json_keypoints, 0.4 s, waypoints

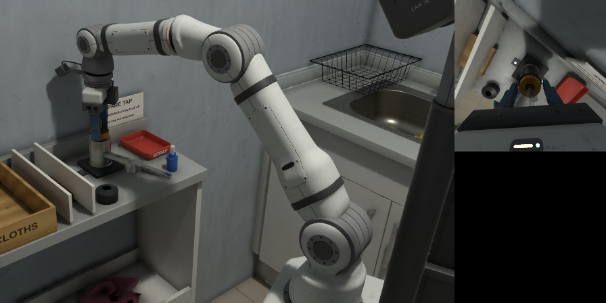R 684 -108 104, 0 0 -100, 34 -94 0, 54. Camera -69 909 724, 33 -82 -47, -91 -41 7
{"arm": {"points": [685.0, -107.7, 224.2, 671.7, -73.6, 104.2, 697.1, -142.7, 104.3]}}

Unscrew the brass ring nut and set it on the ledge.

{"arm": {"points": [685.3, -106.8, 222.5, 678.8, -91.4, 102.5, 690.5, -123.0, 102.5]}}
